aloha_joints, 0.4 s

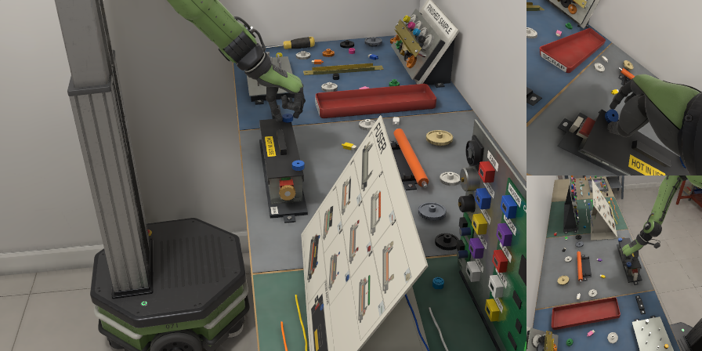R joints -54 96 119 -30 99, 366 -386 99, -1 2 -100, 100 -6 -1, 13, tips 10 30 124, 21 71 125, 7 44 70, -10 41 62. Torso joints 826. Base. Camera 158 -1817 843, 8 84 -53, 99 -14 -6
[-0.939, 1.679, 2.071, -0.522, 1.735, 0.13, 0.010, 0.030, 0.124, 0.021, 0.071, 0.125, 0.007, 0.044, 0.070, -0.010, 0.041, 0.062, 0.826, 0.000, 0.000, 0.000]

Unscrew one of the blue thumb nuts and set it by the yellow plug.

[-0.938, 1.678, 2.071, -0.522, 1.734, 0.00, 0.018, 0.048, 0.119, 0.017, 0.052, 0.121, 0.006, 0.044, 0.070, -0.010, 0.041, 0.062, 0.826, 0.000, 0.000, 0.000]
